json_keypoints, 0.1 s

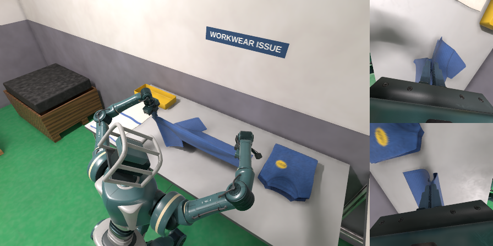R 525 -339 1020, 26 0 -97, -97 -1 -26, 3. L 523 290 1022, 26 0 -97, 97 1 26, 7. Base. Camera -265 -514 1923, 62 44 -66, 58 -81 0
{"right": {"points": [494.2, -339.1, 1136.0, 536.5, -338.5, 1023.1, 514.0, -338.6, 1017.1]}, "left": {"points": [492.7, 289.4, 1138.4, 536.2, 289.7, 1025.7, 510.4, 289.5, 1018.9]}, "base": [0.0, 0.0, 0.000]}

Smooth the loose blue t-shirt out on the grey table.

{"right": {"points": [481.1, -339.8, 1161.6, 529.3, -338.6, 1051.2, 509.5, -338.7, 1044.5]}, "left": {"points": [479.6, 288.7, 1164.0, 530.7, 289.6, 1054.5, 504.4, 289.4, 1045.7]}}
